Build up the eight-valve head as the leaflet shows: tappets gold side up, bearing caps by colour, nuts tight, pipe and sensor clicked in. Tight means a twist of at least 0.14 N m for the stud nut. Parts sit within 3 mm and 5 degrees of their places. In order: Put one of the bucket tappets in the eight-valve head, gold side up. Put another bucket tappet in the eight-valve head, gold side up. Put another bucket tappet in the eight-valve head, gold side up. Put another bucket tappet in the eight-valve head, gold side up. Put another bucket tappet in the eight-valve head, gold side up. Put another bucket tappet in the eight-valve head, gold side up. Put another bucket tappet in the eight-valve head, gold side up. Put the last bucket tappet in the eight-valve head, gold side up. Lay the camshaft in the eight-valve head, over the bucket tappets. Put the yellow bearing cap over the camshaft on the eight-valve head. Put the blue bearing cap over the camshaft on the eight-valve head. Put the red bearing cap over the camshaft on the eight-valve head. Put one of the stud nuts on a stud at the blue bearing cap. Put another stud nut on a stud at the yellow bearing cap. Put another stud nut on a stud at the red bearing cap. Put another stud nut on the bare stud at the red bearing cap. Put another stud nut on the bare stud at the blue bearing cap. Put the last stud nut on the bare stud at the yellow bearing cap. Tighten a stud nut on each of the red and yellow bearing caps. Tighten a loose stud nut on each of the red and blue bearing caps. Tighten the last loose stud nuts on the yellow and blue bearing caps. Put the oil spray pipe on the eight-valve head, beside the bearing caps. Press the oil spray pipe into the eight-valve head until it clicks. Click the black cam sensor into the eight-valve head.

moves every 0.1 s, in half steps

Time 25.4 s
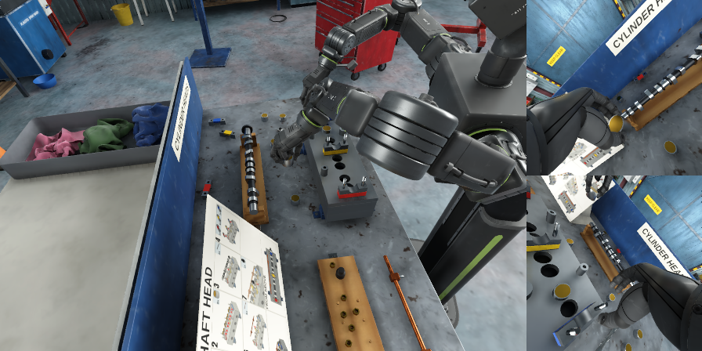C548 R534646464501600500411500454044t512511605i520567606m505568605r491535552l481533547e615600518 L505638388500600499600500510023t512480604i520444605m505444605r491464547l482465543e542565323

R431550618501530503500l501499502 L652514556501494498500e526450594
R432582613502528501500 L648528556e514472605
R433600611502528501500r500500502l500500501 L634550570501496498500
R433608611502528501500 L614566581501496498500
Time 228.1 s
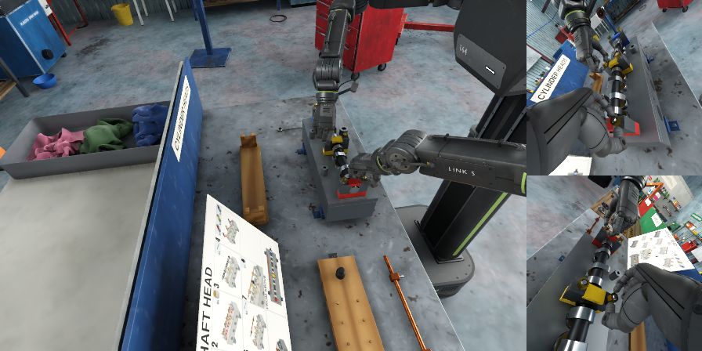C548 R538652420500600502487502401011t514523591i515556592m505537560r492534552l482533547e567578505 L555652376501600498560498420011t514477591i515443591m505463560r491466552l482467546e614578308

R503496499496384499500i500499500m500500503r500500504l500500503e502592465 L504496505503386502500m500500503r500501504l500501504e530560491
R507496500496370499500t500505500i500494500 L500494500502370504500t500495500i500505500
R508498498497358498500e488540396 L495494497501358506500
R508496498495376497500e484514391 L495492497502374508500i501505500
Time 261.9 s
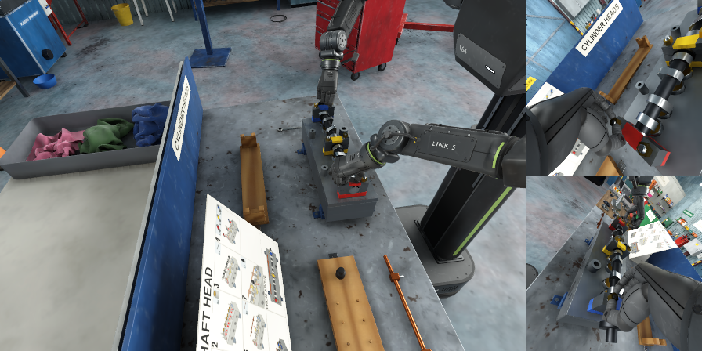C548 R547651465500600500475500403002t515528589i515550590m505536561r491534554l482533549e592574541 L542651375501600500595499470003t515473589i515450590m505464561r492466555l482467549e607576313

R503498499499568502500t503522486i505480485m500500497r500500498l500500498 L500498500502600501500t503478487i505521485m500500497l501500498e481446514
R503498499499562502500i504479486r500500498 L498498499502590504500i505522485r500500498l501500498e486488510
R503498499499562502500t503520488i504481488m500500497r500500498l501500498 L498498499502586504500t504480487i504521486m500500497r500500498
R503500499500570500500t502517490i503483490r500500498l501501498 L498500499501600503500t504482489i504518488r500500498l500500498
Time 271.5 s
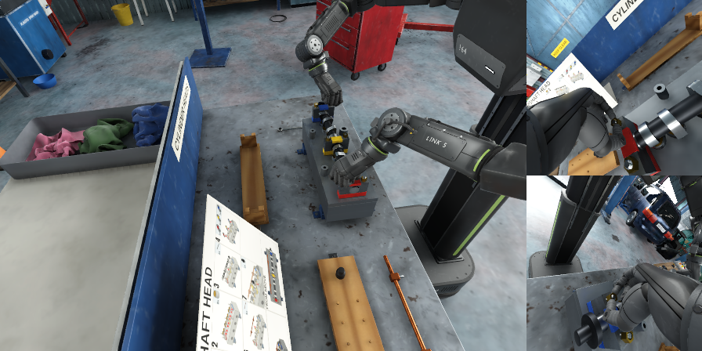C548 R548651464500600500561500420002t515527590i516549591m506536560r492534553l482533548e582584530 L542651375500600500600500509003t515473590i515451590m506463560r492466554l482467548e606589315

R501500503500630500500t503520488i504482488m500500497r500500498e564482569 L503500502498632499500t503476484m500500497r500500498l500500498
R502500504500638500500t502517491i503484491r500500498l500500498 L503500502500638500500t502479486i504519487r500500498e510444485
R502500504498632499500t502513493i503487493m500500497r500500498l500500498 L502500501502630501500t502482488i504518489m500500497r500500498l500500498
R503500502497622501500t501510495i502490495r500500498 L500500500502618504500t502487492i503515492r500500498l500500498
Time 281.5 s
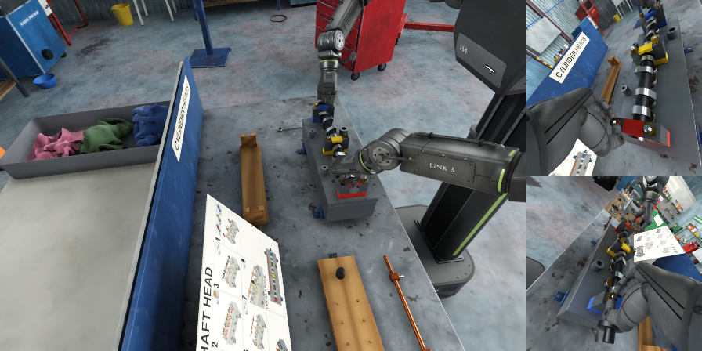C548 R547652465500600502484502401002t516528590i515550591m505536556r492534551l482533546e593579542 L542652375502600499574498433002t514472590i515450591m505463557r492466551l482467546e609582312

R507500500496618499500t499507496i501492497m500501498r500501498l500501498e536538522 L499500502502618504500t502491495i502511495r500500498l500500498
R506500499496624502500t500506497i501493497r500501498 L501498503503624502500t501493496i502510496m500500498r500499498
R503498499498634503500t501504498i501493497 L502498504504634501500t500495497i501508496m500499498r500499498l500499498e432526558
R500496500498634506500t501503499i501494498 L505498503506634499500t500496498i501506497m500499499r500500499l500499499e422516570
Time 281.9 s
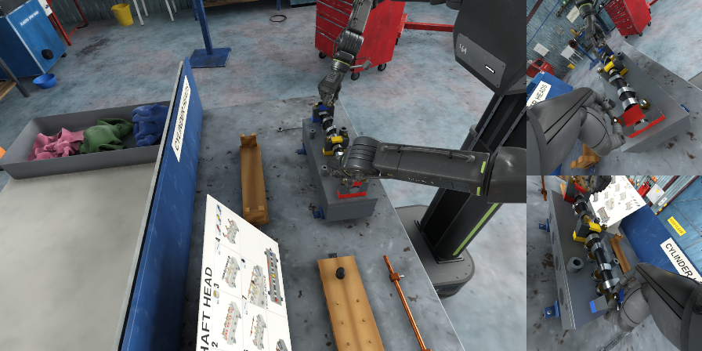C548 R548652466502600502421503439002t514529589i515551592m505537553r492535548l482534543e597585544 L542652375500600498510498400002t516472590i515450591m505463554r492465548l482467544e602586317

R500494500497606508500t500501500i500498499 L503498502506604499500t500499499i500502499m500500501r500501501l500500501
R500494500497558508500t500499500i499500500r500500501 L503496502504556501500t500501500i500499500
R501496498498482503500t500499500i500502500 L503498499502480501500t500501500i500498500
R501498498500418500500t500498500i499503500 L501498498500418500500t500502500i500498500e542486458
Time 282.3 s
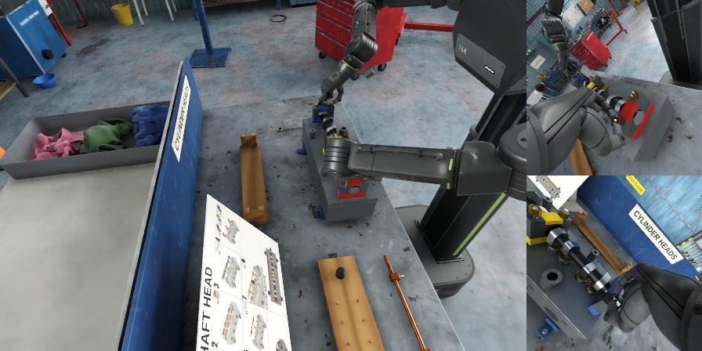C548 R548652466500600500404500473004t513527590i515551592m505537553r492535549l482534543e595590542 L542652376500600500472500404005t516473590i515449591m505463554r492466549l482467545e596586323

R501498498500384500500t500498500i499503500 L502498497500384500500t500502500i500497500
R501496498499374502500t500496500i500503500 L502496497502376501500t500504500i500497500
R498494499496380502500t500497500i500503500m500499501l500499501e487454498 L503496499502378501500t500503500
R494494498495386504500m500499502r500499501 L502496501503384502500
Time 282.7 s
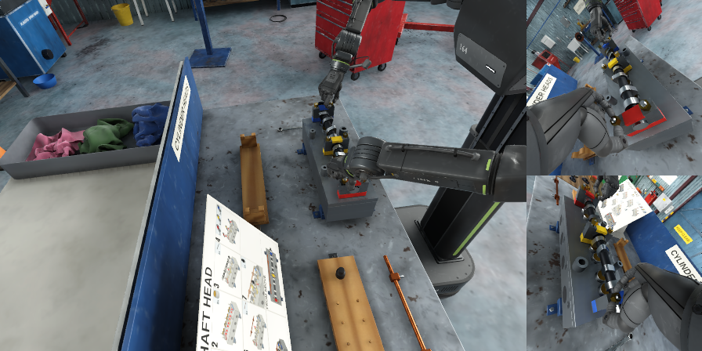C548 R549652465502600502440503420009t513524590i515555592m505537554r492535549l482534544e597583544 L542652374500600498536498407010t516477590i515446591m505463555r492466549l482467545e605582314

R492494497495392504500i500501500m500500505r500499504l500499503 L505498503504390501500
R495494497496386502500t501500501m500500505 L507498504506388502500i499499500m500501503r500500502l500500501e527516484
R501494496494376501500m500500505r500499503 L505496503505378503500t499500501m500500505r500500503e522546493
R504494493496364499500t501504501i500495500m500500505r500500504l501500504 L501494498502364504500t499496501i500504501m500500507r500500506l501501505
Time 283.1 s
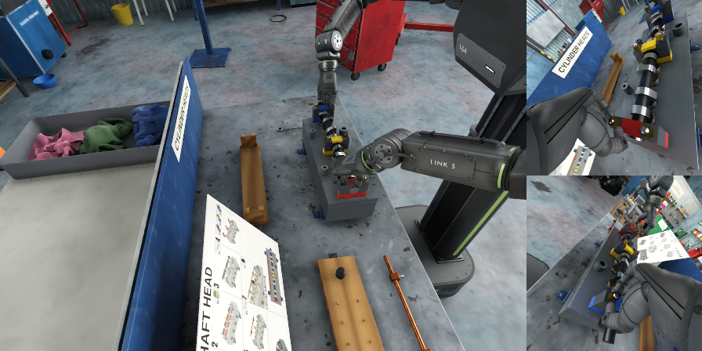C548 R547652466500600502499502400010t514523590i515556592m505536559r492533553l482533546e591582540 L543652375503600499583497445010t515477590i515445591m505464557r492467551l482467546e610582311

R504496493494354498500 L496492495501352506500
R504496493496370499500t500504500i500495500r500501502e431514423 L495492497500368507500t500496500i501504500
R503496495497408498500t500501500l500500501e447500438 L497494498500406507500t500497500i500499500
R504496498t501508495i502490494m500500499r500500499l500500499
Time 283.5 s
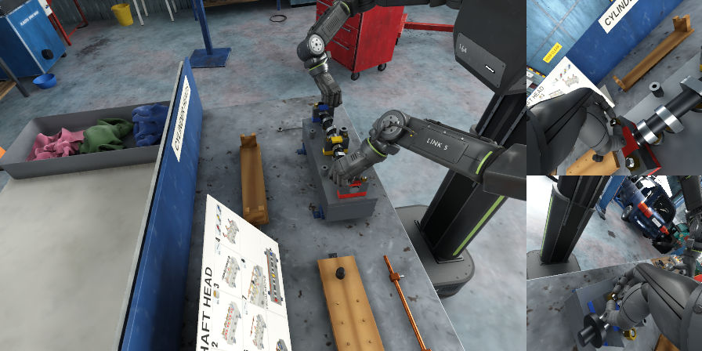C548 R547652465500600499564500423004t514527591i515551592m505536563r492534556l482533550e581585529 L542652375501600500599499513005t515474591i515448592m505464562r492466556l482468550e606590315

R506496499500484500500t502518488i504482487m500500497r500500497l500500498 L504496498499484504500t500497497i501506497r500500499
R504498501500526500500t503523483i505479482 L503498499499526502500t501486491i503517490m500500498r500500498l500499498
R502498501502574501500t503521486i505481485m500500497l500500498e535492545 L500500500498574499500t503477484i505523483m500500497r500500497l500500498e526474476
R503498502502614501500t503520488i504481487m500500497r500500498l501500498 L502500501498612499500t504477485l501500498
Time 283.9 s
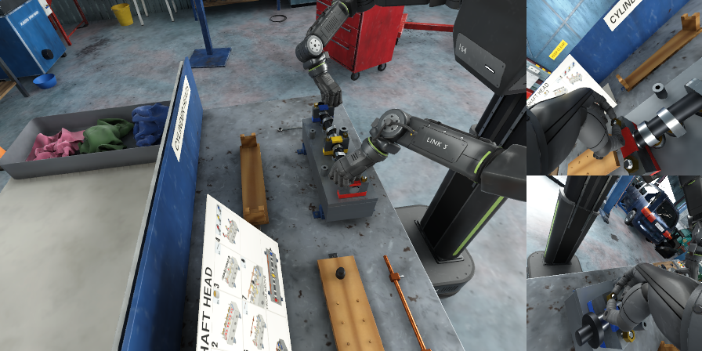C548 R547652465500600500559500419002t515528590i515549591m505537559r492534553l482533548e582584530 L542652375500600500600500506003t513473590i516451590m505463560r492466554l482467548e607590314

R503498502500636500500t502517490i503483490r500500498 L503500502500634500500t504478487i503519488m500500497r500500498l501500498
R502498504500638500500t502513493i503487493m500500497r500500498l501500498e561472563 L502500501502636501500r500500498e506444487
R502498504497630501500t501509495i502491495r500500498l500500498 L502500501503628502500t504481488i504518489m500500497r500500498l500500498
R505498503497622501500t500506497i501493497m500500497r500500498 L498500499502618504500t504485491i503516491r500500498l500500498
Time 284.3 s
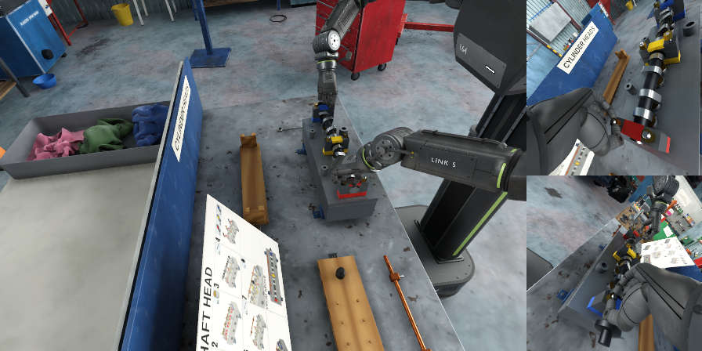C548 R547652465500600502489502401002t516528590i515549591m505537556r492534551l483533545e592580541 L542652375502600499578498437002t513471590i516450591m505463557r492467552l483467546e609582311

R507498500494618501500t499503498i501495498r500500498l500500498e537508527 L498500499502614504500t504490494i502512494m500500497r500500498
R508498498494618501500i500495498m500501498l500501499e538544523 L499498502502618504500t503493496i502509496r500500498l500500498
R506498499496626502500r499501499 L501498503503626502500t501496498i501507497m500500498r500500498l500499498
R503496499498636503500t501504498i502492496 L504498505504636501500t501497498i501506497m500499498r500499498e430528561
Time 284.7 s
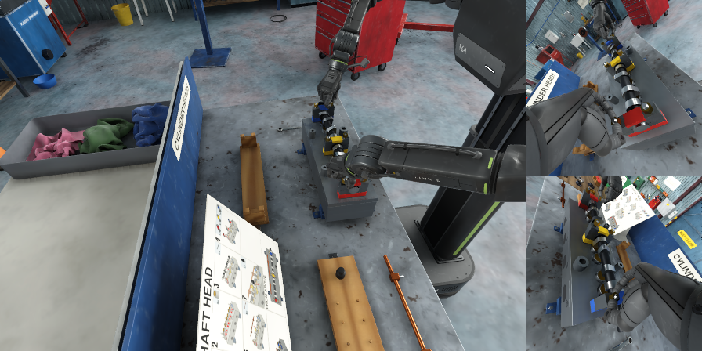C548 R548652466502600502431503427003t514529589i515551592m505537553r492534549l482534544e597584544 L542652375500600498524497403002t515472590i516450591m505463554r492467549l482467544e604584315

R500492500497632508500t501502500i501495498 L505496503506630499500t500498499i500504498m500500499r500500499
R499492502496600509500t500500501i500499500r501499500 L505496503506598499500t500499500i501501500m500500501r500500501l500501501e439508558
R500492500496544507500t500499500i499501500l500499500 L503496502504542498500t500501500i501500500l500501501
R501494498498468503500t500498500i500502500 L503498499503466499500t500501500i500499500
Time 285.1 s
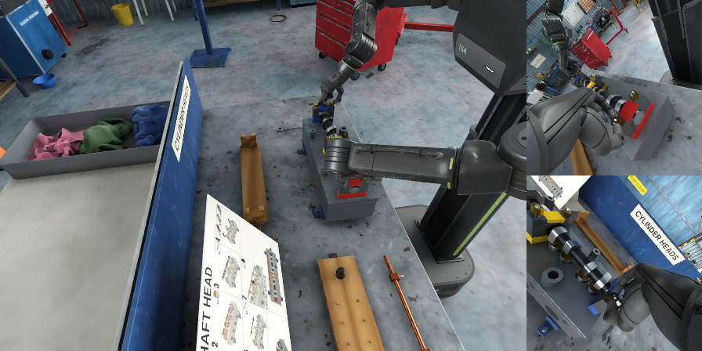C548 R548652466500600500403500476004t514527590i515551592m505538553r492533549l482534544e595591541 L542652375500600500468500405004t515473590i516450592m505463554r492467549l482467544e595586324

R502498497500408500500t500498499i500503500 L503498499500408500500t500502500i500498500e548486453
R502498497500380500500t500498500i500503500 L502498497500380500500t500503500i500497500
R501496498497374501500t500497500i499504500m500499502r500500501l500500501e497446508 L502496497502374501500t500504500i500496500e555464450
R497494498495380504500m500499504l500500502 L501496498503378502500m500500501r500500501l500500501
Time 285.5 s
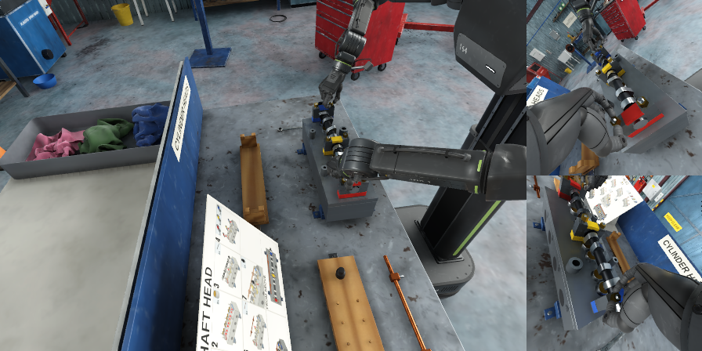C548 R549652465502600502430503429008t514525590i515555592m505537554r493533549l482533544e597585544 L542652375501600498523498403008t515476590i516446592m505463555r492466549l482467544e603582316

R493492500495388504500r500500502l500500502 L503496502503386502500i499498500
R492492497495392504500i500500499m500500504r499500502l500500502 L507496504504392501500t499500500m500501503r500500502l500500501e527492482
R497494498494384501500m500500504r499501504l500500503 L507496504504386501500m500501504r500500503l500500503e533540483
R502494494494372501500t500500501i500498500m500500505r499501505l500500504 L503496502503374502500i499501500m500500507r500500505l500500505e523566494
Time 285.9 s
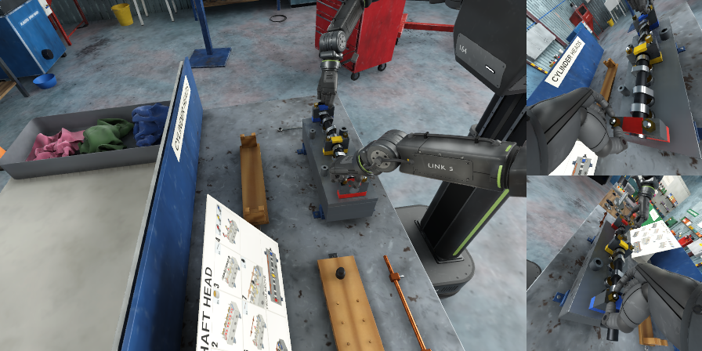C548 R547652466500600502485502401010t514523590i514556592m505536559r492533552l482533547e593582541 L543652375503600499575497434010t515477590i515444592m505464557r492467551l482467546e609580312

R504494493496362499500t501504501i501495500 L498494496501360506500t500496500i500505500
R506494492496354499500r500500502 L494494494500352507500m500499503
R504496493497378498500t500504500i500496500e433510424 L495492497501374510500t500496500
R503496495497416498500t500501500i500500499e453498444 L498494496500414507500i500499499
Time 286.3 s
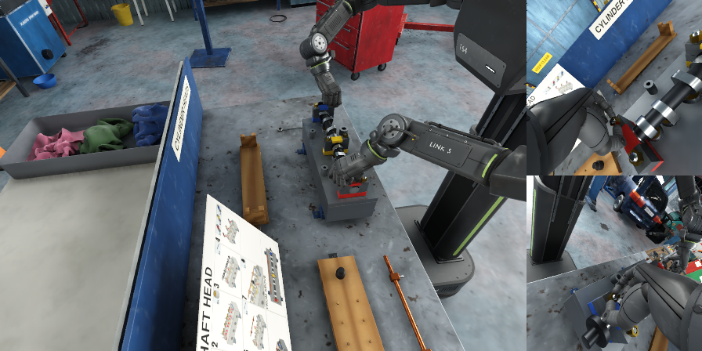C548 R548652465500600500557500418005t515526591i515551592m505536562r492534555l482533550e583585531 L542652375502600500600498503005t515474590i515448592m505463562r492467555l482467550e607590314

R504496498498460499500t500505496i501493496m500500499r500500499 L501496498t500501500i500502499
R506498499500492500500t502516490i504484489m500500497r500500498l501500498 L503498499499490502500t501490494i502512493m500500498r500499499l501500499
R504498501502536501500t503521486i505480486r500500497 L503498499499536502500t503479487i505521486m500500497r500500497l501500498
R502498501502584501500m500500497e540490548 L502498501498584499500t503475484i505521484e529468471
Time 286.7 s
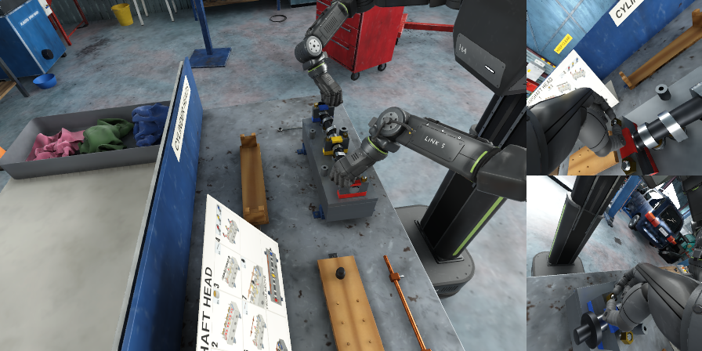C548 R548652464500600499566499425003t515527590i515549590m506536560r492534554l482533549e581585529 L542652375500600500599500516003t514473590i515451590m505463561r492466554l482467549e606591315

R502498504500620500500t503523485i505480486m500500497r500500498l501500498 L502500501498620499500t504477485i505520486m500500497l501500498
R502498504500638500500t502521487i504481488r500500498 L503500502500638500500r500500498l500500498
R502500504500638500500t501518489i504483490m500500497r500500498l500500498e559472559 L503500502502636501500t504480487i504519488m500500497r500500498e502446489
R504500505497630501500t500514492i503486492r500500498l500500498 L502500501503628502500t503483490i503517490r500500498l500500498
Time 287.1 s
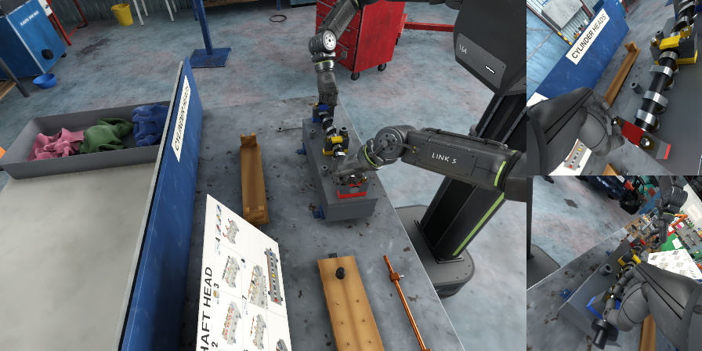C548 R547652465500600502503502400002t516528590i515549591m506537557r492534551l483533546e590581539 L542652375503600499586497449002t513472590i515450591m505463558r492467552l482467547e610584311

R506500502496622499500t500509495i502490495m500500497r500500498 L500500500502620504500t503488493i503513493m500500497r500500498
R509500501494620501500t499506497i501493497r500500498l500500498e540524527 L500500500502618504500t503493496i502510495r499500498l500499498
R507500500494622501500t499504498i501494498r500501498e535552519 L499498502504622505500t502496497i501507497m500500498r499500498
R506498499496630502500m500501499l500501498 L501498503506630502500t501497499i501506498m500500498r500499498l500499498
